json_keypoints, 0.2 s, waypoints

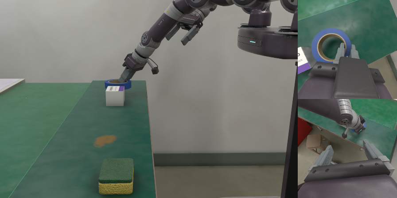R 378 -220 237, 66 35 -67, 57 -81 13, 94. L 602 -217 60, 51 -33 -80, -54 -84 0, 20. Camera 534 1132 332, -3 -97 -26, -100 3 0
{"right": {"points": [299.6, -262.3, 317.5, 345.7, -173.7, 229.9, 410.8, -266.1, 244.8]}, "left": {"points": [540.3, -177.8, 155.0, 590.7, -233.8, 59.5, 612.5, -199.9, 59.6]}}

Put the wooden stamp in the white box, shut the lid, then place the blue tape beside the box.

{"right": {"points": [299.6, -261.7, 317.4, 345.8, -173.1, 229.8, 410.9, -265.5, 244.9]}, "left": {"points": [540.8, -171.5, 118.8, 597.6, -218.6, 23.6, 608.5, -201.3, 23.7]}}
